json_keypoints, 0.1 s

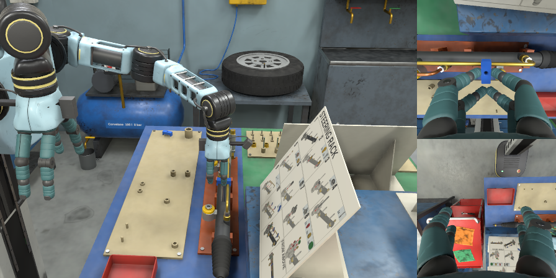R 308 -362 411, 0 0 -100, 0 100 0, 112, tips 19 -66 131, 19 66 131, -19 66 131, -19 -66 131. L 562 17 142, 0 0 -100, 1 -100 0, 12, tips 19 14 131, 19 -15 131, -19 -6 129, -19 7 129. Base. Camera 594 -893 757, -5 88 -47, 100 6 0
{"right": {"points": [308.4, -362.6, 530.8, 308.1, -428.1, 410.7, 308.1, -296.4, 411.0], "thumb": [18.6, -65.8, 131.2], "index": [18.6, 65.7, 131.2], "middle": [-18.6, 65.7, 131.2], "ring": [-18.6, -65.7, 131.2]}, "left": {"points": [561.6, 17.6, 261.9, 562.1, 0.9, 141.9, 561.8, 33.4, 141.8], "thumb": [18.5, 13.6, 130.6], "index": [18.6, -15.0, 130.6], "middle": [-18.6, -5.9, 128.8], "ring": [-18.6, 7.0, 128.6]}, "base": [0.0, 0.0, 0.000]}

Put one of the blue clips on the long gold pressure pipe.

{"right": {"points": [308.5, -362.5, 530.8, 308.3, -428.2, 410.7, 308.3, -296.5, 410.9]}, "left": {"points": [561.7, 17.8, 271.1, 562.2, -2.4, 151.2, 561.9, 37.0, 151.1], "thumb": [18.5, 18.6, 130.6], "index": [18.6, -19.0, 130.6], "middle": [-18.6, -10.9, 128.8], "ring": [-18.6, 11.0, 128.6]}, "base": [0.0, -0.1, 0.000]}
